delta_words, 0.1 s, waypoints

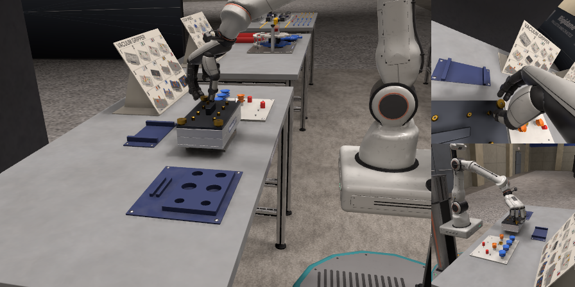R -50 361 1352, 0 100 0, -71 0 70, 36, tips 22 37 177, 34 94 178, 9 95 178, -14 58 89, -31 56 81. Base. Camera 468, -1 37 93, 100 4 0

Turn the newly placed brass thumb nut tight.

R up 8 ccw 1 close 2t497500500i500499500m500498500r500499504l501500504 B500500500
